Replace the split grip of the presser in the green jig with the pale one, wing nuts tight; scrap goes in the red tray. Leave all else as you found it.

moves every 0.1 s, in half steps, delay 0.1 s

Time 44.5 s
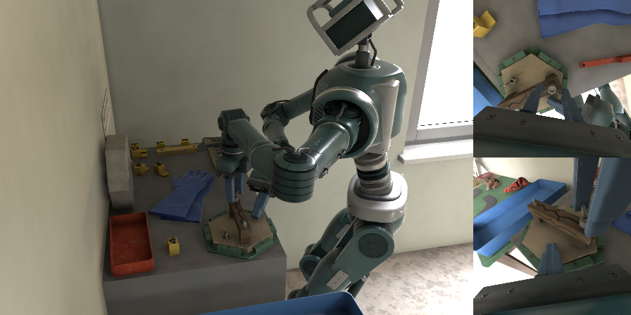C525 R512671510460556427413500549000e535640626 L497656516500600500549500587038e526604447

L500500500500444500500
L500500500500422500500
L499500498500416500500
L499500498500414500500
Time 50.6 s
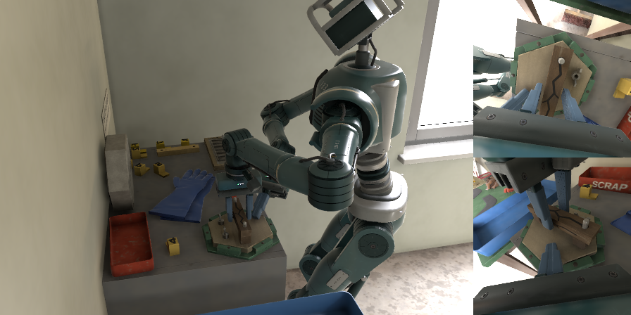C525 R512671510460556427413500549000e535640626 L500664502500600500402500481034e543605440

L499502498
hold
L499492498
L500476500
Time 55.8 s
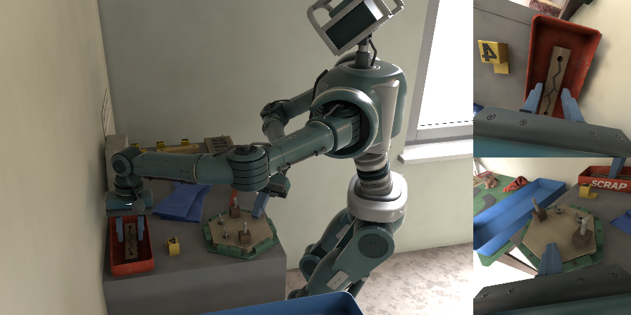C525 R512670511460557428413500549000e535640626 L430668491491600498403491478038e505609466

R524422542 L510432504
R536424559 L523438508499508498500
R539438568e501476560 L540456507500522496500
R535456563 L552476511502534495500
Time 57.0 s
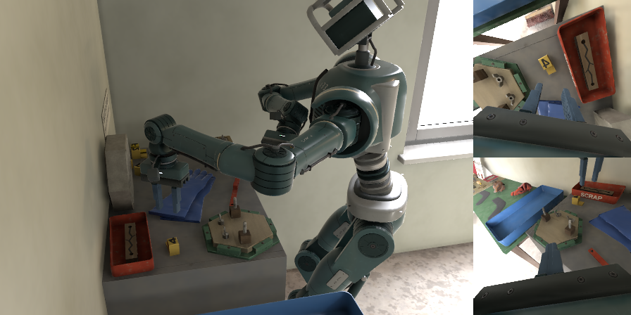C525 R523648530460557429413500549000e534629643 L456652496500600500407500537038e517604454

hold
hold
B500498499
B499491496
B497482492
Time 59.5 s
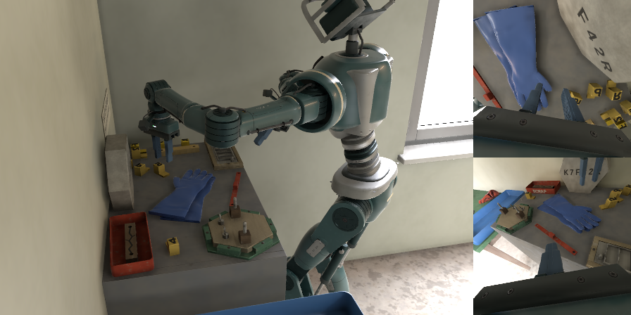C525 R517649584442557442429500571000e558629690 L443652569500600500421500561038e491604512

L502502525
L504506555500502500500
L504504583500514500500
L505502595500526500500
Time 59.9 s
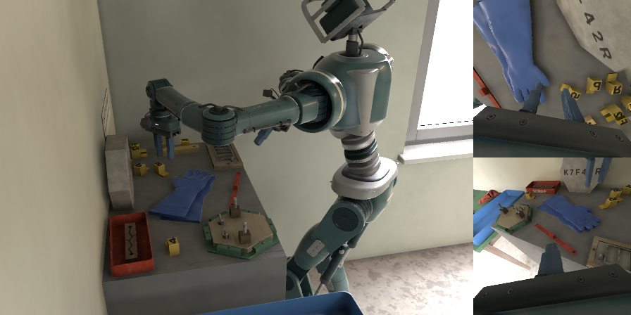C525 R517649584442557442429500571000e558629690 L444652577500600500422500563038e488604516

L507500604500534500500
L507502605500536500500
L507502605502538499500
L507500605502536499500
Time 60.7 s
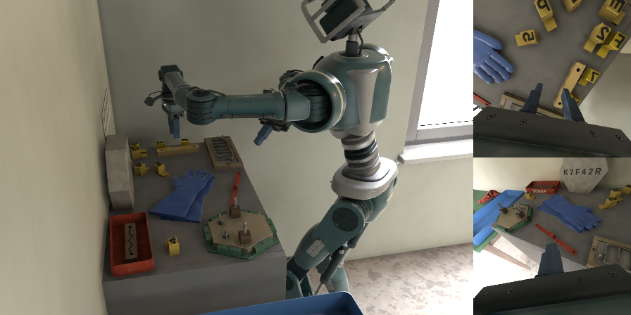C525 R517649584442557442429500571000e558629690 L446653622500600499463501593038e476604551

L506544560502520499500
L503558529
L499552507
L498536501501500502500
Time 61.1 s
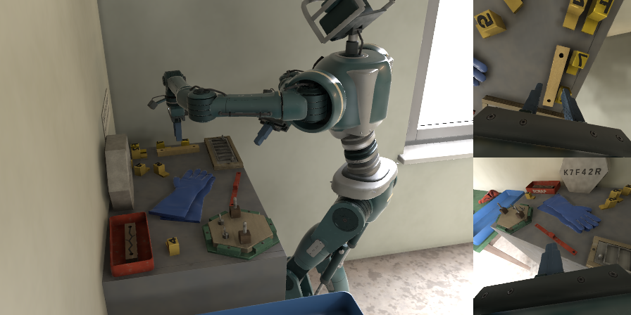C525 R517649584442557442429500571000e558629690 L447662633501600500475500597038e476607564

L500518500
hold
hold
hold
hold
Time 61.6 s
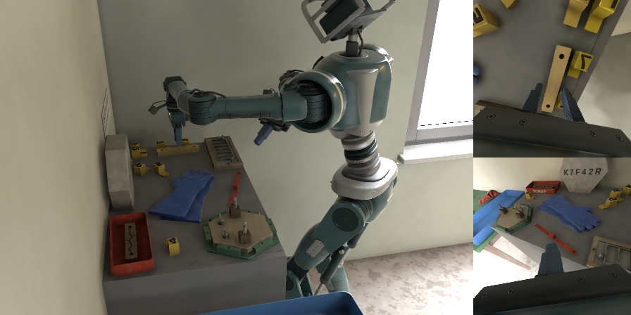C525 R517649584442557442429500571000e558629690 L447666633500600500475500597038e476609564

hold
L501498497
hold
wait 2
L500500500500500500506
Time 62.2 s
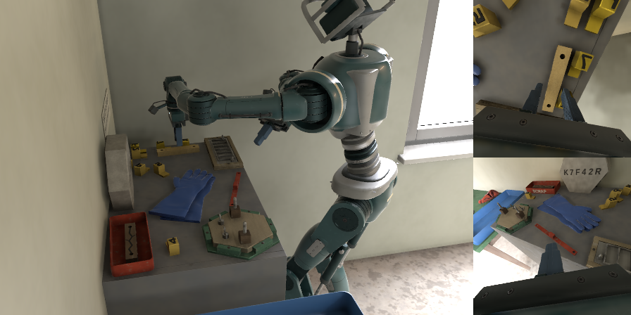C525 R517649584442557442429500571000e558629690 L447666632500600500475500597038e476609563

hold
hold
hold
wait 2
L493518505
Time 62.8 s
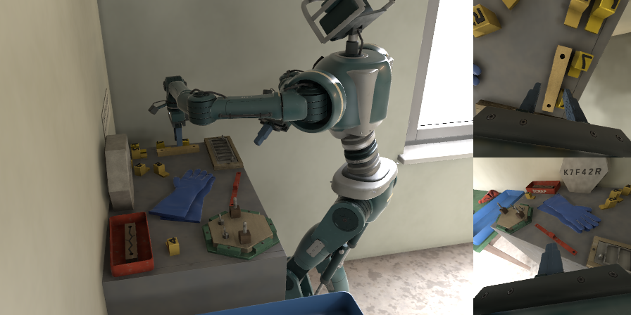C525 R517649584442557442429500571000e558629690 L447666632500600500475500597044e476609563

L488534507
L491538504500502500500
L496530502
L500526500
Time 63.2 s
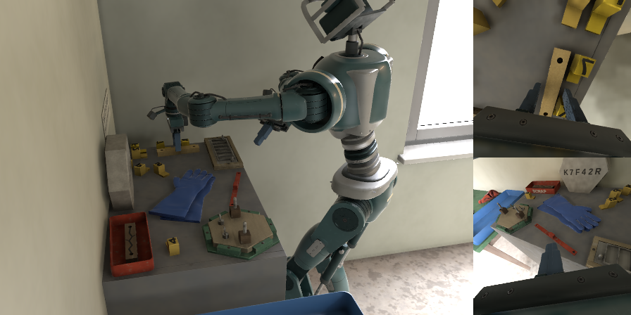C525 R517649584442557442429500571000e558629690 L445672633500600500476500597044e476612565

L501522502
L500514500
hold
hold
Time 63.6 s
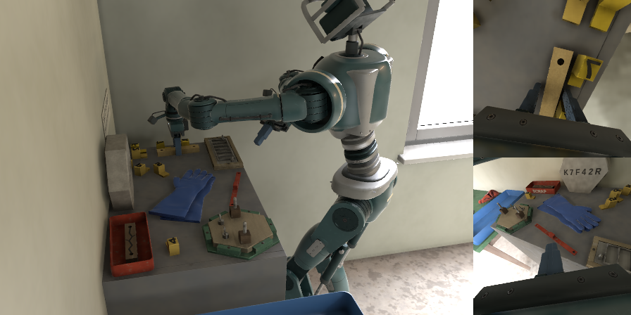C525 R517649584442557442429500571000e558629690 L445676633500600500476500597044e477614566

hold
L500500500500500500460
L500500500500500500460
L500500500500500500460
hold
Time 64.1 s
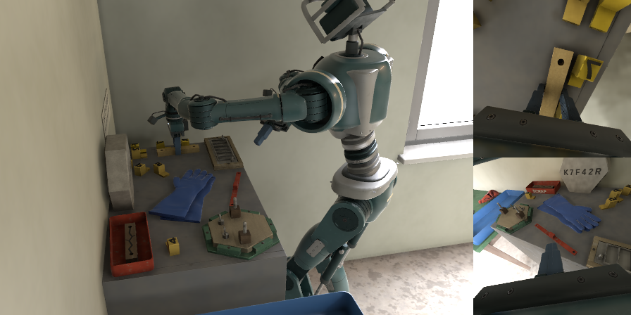C525 R517649584442557442429500571000e558629690 L445676633500600500476500597028e477614566

hold
hold
L500496500
L500472500
L500448500
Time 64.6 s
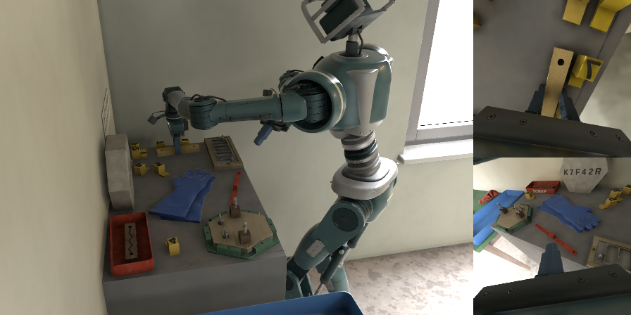C525 R517649584442557442429500571000e558629690 L445675633500600500476500597027e477614566

L503438501500498500500
L505442502500492500500
L507452501500474500500
L508460503500456500500
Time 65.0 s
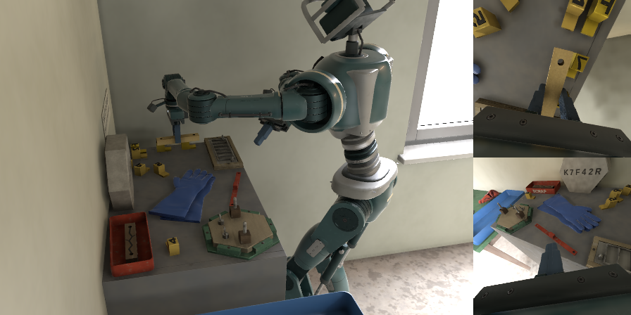C525 R517649584442557442429500571000e558629690 L446663634500600500471500596027e476609565

L512464502499448498500
L515464505499446498500
L517466504500448500500
L514470503500452500500
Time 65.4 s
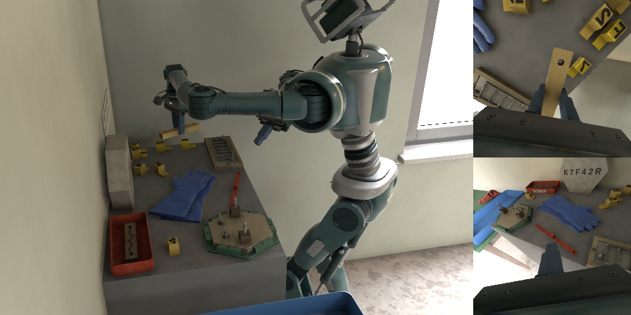C525 R517649584442557442429500571000e558629690 L449655634500600500438500578027e476605565

L509480501500470500500
hold
L500500500500498500500
hold
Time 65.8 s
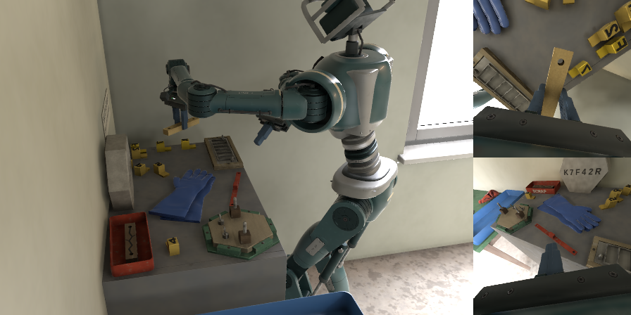C525 R517649584442557442429500571000e558629690 L450652634500600500425500566027e476604564

hold
B499501501
B494505511
B486512528
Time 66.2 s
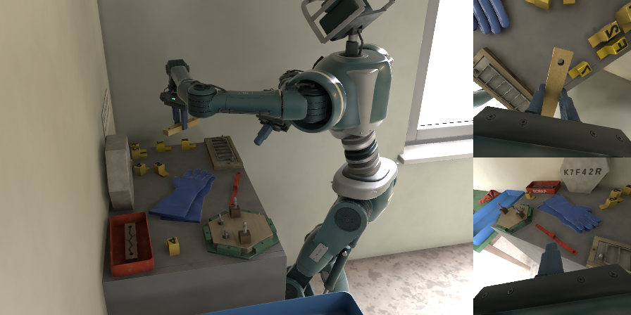C525 R517649583442557442429501571000e558629690 L450652634500600500424500566027e476604564

B477519545
B471523556
B469524558
B473521551
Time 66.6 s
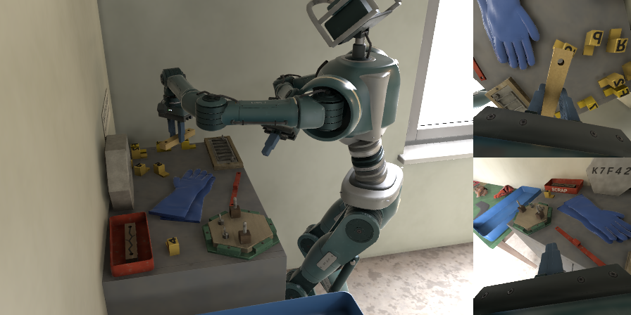C525 R523649560451557434420501560000e550629674 L450652600500600500416500554027e484604540

B481515536
B491508518
L498500505 B499505506
B504510505
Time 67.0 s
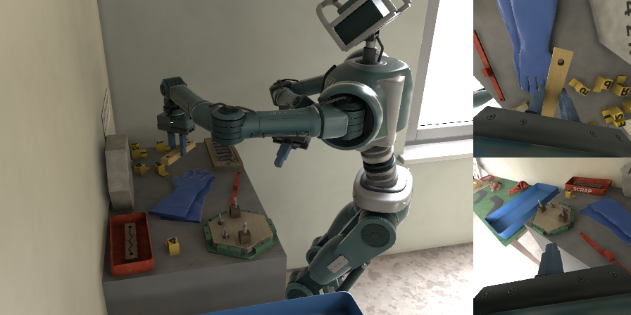C525 R530649544457558430415500553000e545629657 L453652578500600501412500547027e494604516

B505519509
B505525513
B505527514
B505523512
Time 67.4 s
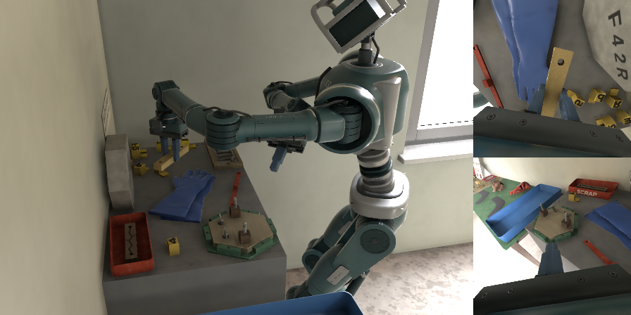C525 R526649536459557429414500550000e539629650 L448652567500600500410500544027e491604508

B503516508
hold
hold
hold
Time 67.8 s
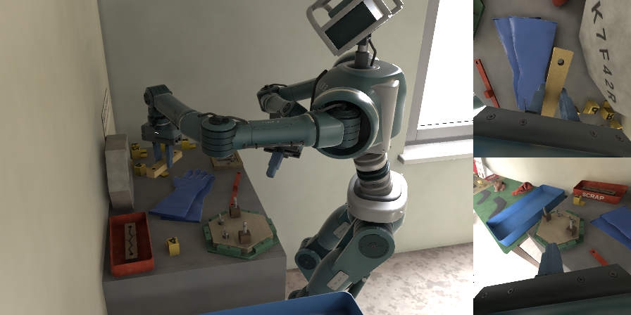C525 R523649529461558428413500548000e533629642 L445652559500600501409500542027e489604499

hold
hold
hold
hold
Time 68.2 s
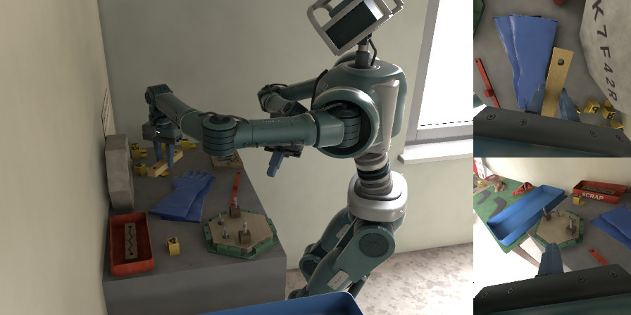C525 R523649530460557428413500549000e533629643 L445652560500600500409500542027e489604500

R491514484 L520500481
R481530469 L541500459
R475540461 L561500440
R474540459 L573500430499498498500
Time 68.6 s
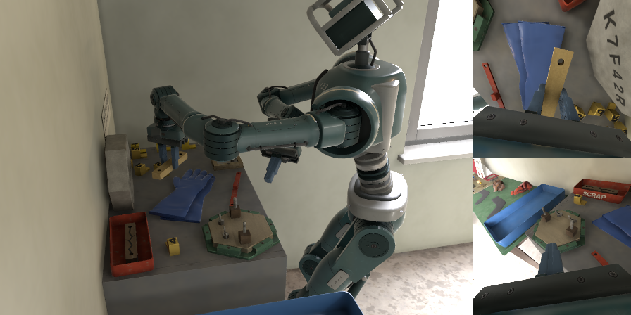C525 R521653526461557428413500548000e533631640 L451652554500600500409499542027e491604494

R474540459 L578500426499488498500
R474540459 L576500427499476498500
R474542459 L576500427499468498500
R475540461 L574500428499464498500
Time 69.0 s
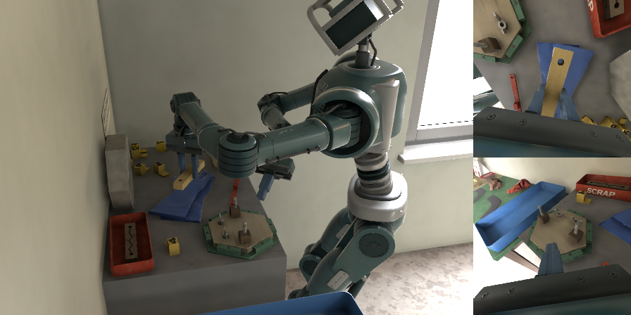C525 R515662517461557428412500548000e533634633 L467652539500600500405500532027e499605474

R479530470 L574500428499462498500
R487522479 L576500427499460498500
R494510490 L576498429499460498500
L576500427499462498500
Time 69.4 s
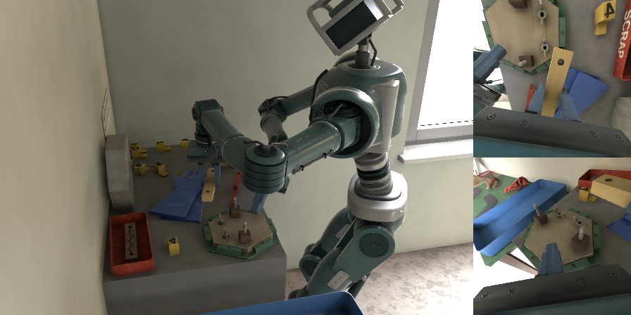C525 R512668511461557428412500548000e533637626 L483652523500600500400500504027e513605458

R500500500 L572500429499468498500
R500500500 L571500431500472500500
L562502441500482500500
L551504451
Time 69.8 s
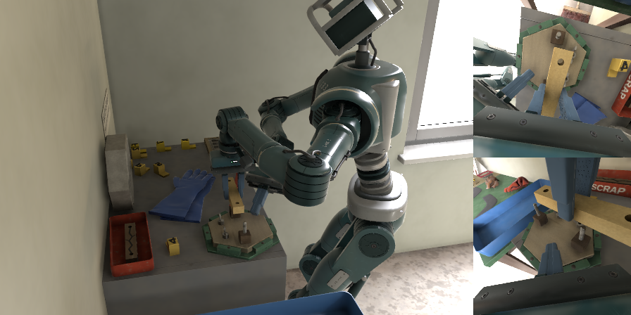C525 R511668510461557428412500548000e533637626 L498652509500600501402500481027e532605445

L535506466
L523506477
L511504491
hold
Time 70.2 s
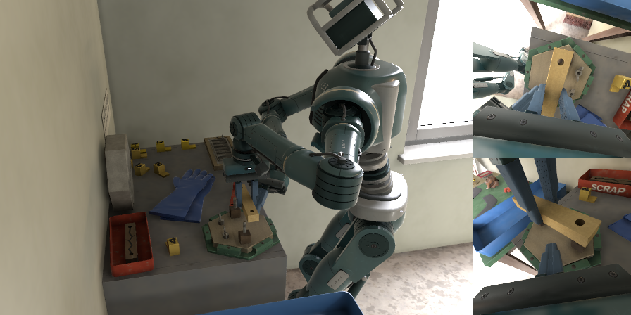C525 R511668510461557428413500548000e533637626 L505654502500600500402500480027e546604440

L498500501
hold
hold
L500500500
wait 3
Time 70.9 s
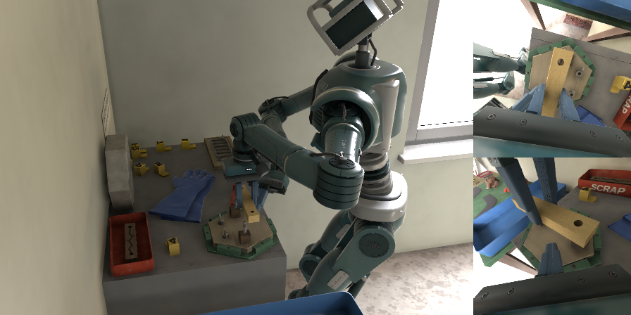C525 R511668510461557428413500548000e533637626 L505654502500600500402500480027e547604440

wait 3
L490502498
L481506495
L477506497
L480504498
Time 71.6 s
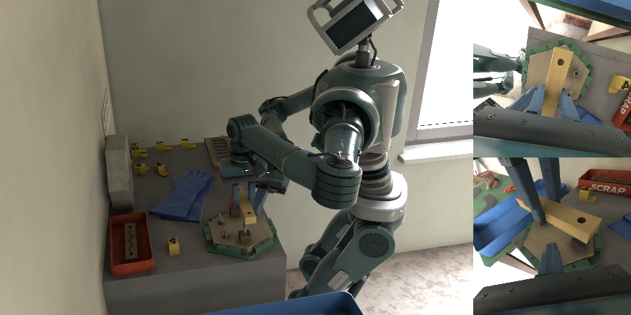C525 R511668510460557428413500548000e533637626 L502655501500600500402500480027e546604440

L490502498498500501500
hold
L500500500
hold
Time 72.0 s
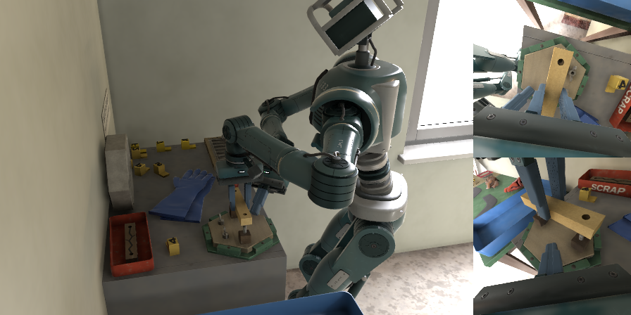C525 R511668510460557428413500548000e533637626 L500655501500600500402500480027e544604440

hold
L500500500
L500504500
L500508500
L500510500
L499510498
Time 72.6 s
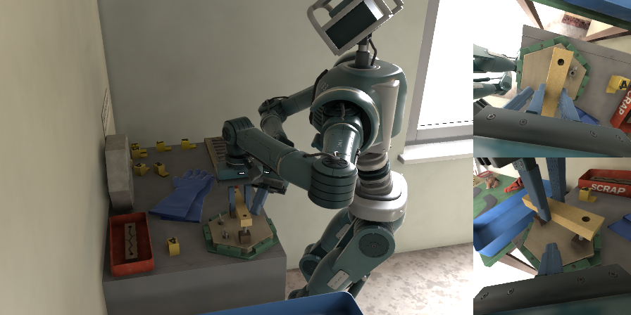C525 R511668510460557428413500548000e533637626 L500656501500600500402500480027e544604440

L500510500
L500510500
L500510500
L500512500
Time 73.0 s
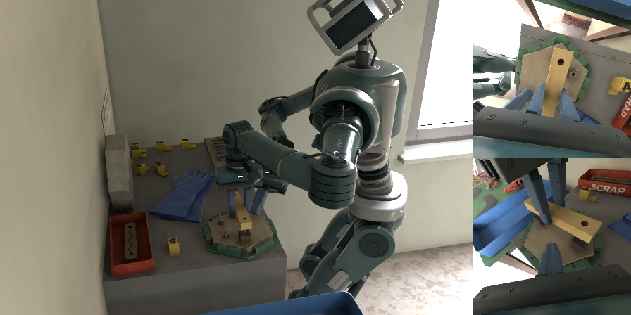C525 R511668510460557428413500548000e533637626 L500659501500600500402500480027e544604440

L500512500
L500510500
L500510500
L500510500
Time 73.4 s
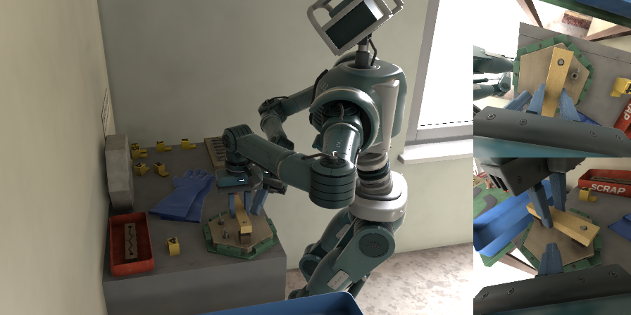C525 R511668510460557428413500548000e533637626 L500661501500600500402500480027e544604440

L500510500
L500510500
L500510500
L500506500
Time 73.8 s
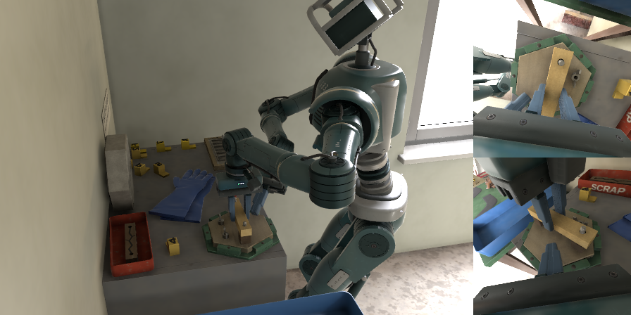C525 R511668510460557428413500548000e533637626 L500664501500600500402500480027e544604440

L502504499
hold
hold
L500500500500500500500
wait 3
R500508500 L500500500500500500521
R500516500 L500496500
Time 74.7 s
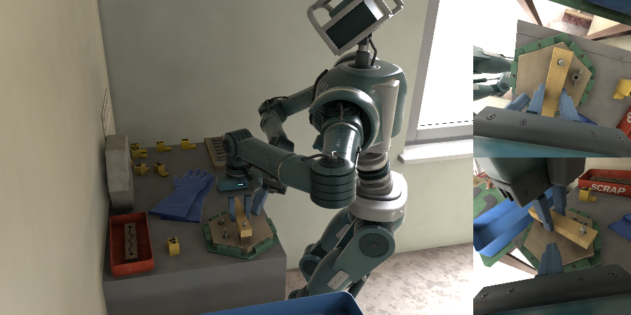C525 R511668510460557428413500548000e533637626 L500664501500600500402500480027e544604440

R500522500 L500476500
R501520502 L499456498499506498500
R501512502 L495458493499526498500
L486474488500552500500
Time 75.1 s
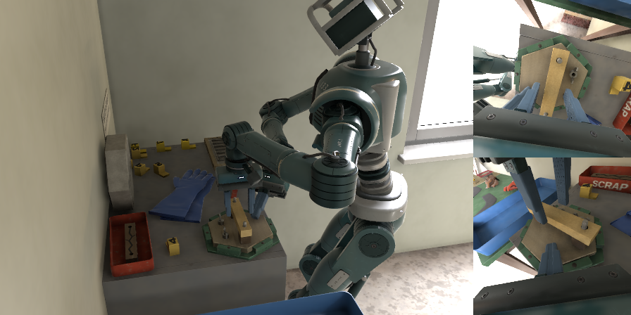C525 R512671510460557428412500548000e534639626 L500658501500600500401500484048e544604440

L479490481500576500500
L475498478500592500500
L477500475502600499500
L475500476502602499500
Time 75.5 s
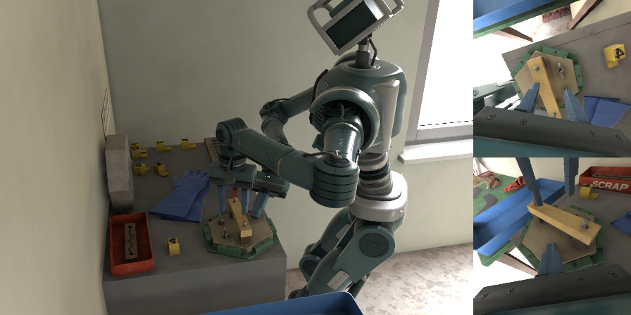C525 R512671510460556428412500548000e534639626 L496655497500600500409500541048e545603440

L475506476500604500500
L479512481500600500500
L488524486500584500500
L492534492500564500500
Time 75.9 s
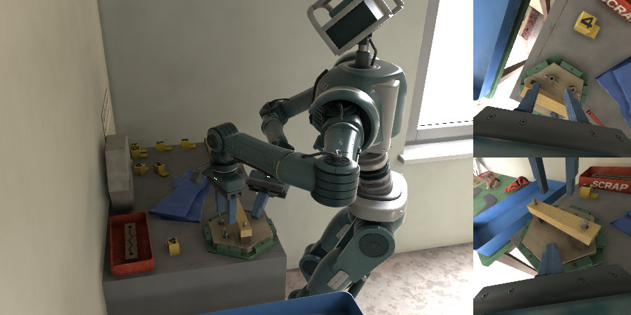C525 R512671510460556428412500548000e534639626 L491657492500600500459500591048e545603440

L498536496500536500500
L500530500
L500518500
L500506500500500500500
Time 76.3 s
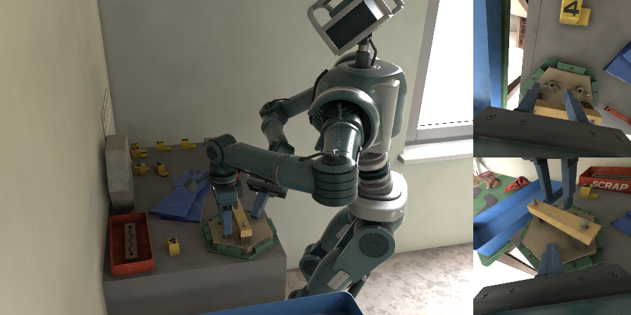C525 R512671510460556428412500548000e534639626 L491664492500600500481500598048e545603440

hold
L500500500
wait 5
L500512500500502500500
L500522500500504500500
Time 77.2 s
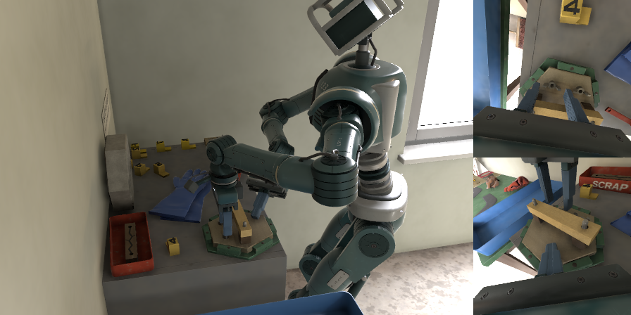C525 R512671510460556428412500548000e534639626 L491664492500600500481500598048e545603440

R496512502 L500522500
R496514502 L497518499
hold
R499514503504500498500
